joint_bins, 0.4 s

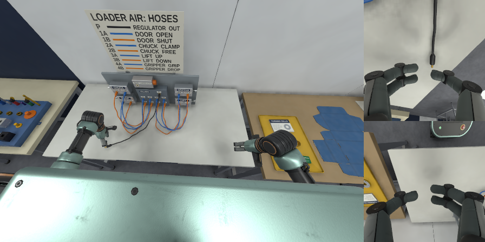R joints -25 39 139 30 -92 -63, 329 -299 185, 24 1 -97, -3 100 0, 22, tips 0 -20 129, 12 19 130, -12 19 130. L joints -3 36 89 23 -92 22, 377 504 61, -10 23 -97, -92 -38 0, 22, tips 0 20 129, 12 -19 131, -12 -19 131. Torso joints 865. Base. Camera 119 4 790, 50 3 -86, 6 -100 0

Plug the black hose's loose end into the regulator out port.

128 128 128 128 128 128 45 128 128 128 128 128 128 128 128 128 123 117 111 119 146 137 45 128 128 128 128 128 128 128 128 128 128 128 128 128
